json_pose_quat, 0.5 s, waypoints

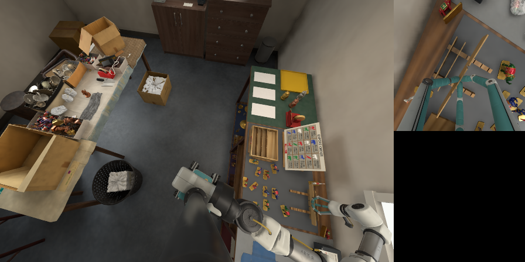R 313 -747 106, 0 0 -100, -30 95 0, 3, tips 0 -5 199, 7 6 199, -7 6 199. Base. Head 30 69. Camera 37 14 1133, 31 19 -93, 50 -87 -1
{"arm": {"position": [0.313, -0.747, 0.106], "rotation": [0.001, 0.153, -0.988, -0.001], "gripper": 0.003, "thumb": [0.000, -0.005, 0.199], "index": [0.007, 0.006, 0.199], "middle": [-0.007, 0.006, 0.199]}, "base": [0.000, 0.000, 0.000], "head": [0.522, 1.200]}

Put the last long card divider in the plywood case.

{"arm": {"position": [0.335, -0.644, 0.135], "rotation": [0.002, 0.153, -0.988, -0.002], "gripper": 0.000, "thumb": [0.000, 0.006, 0.195], "index": [0.002, -0.002, 0.196], "middle": [-0.002, -0.002, 0.196]}}
